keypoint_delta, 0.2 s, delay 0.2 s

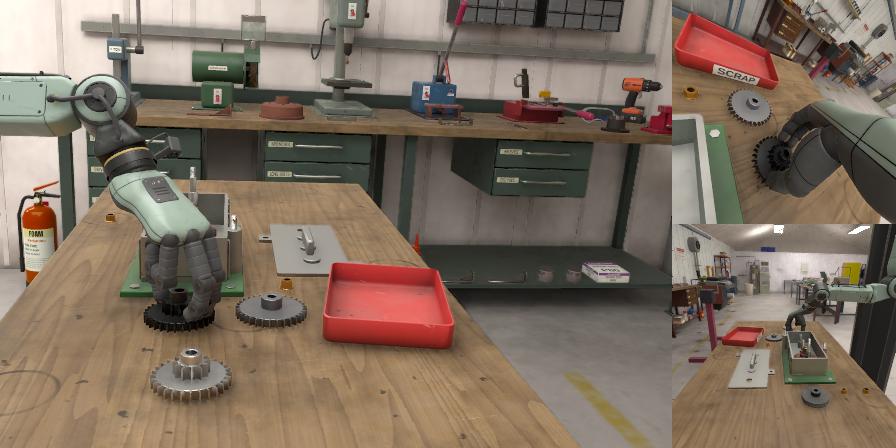R -184 333 822, 0 100 0, 77 0 -64, 56, tips 20 19 148, 31 95 149, 8 94 150, -13 49 74. Base. Camera 364, 1 26 96, 100 -6 0

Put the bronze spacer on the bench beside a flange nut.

R500500500503499498495499503t500500500i500497501m501499500r500500505 B500500500
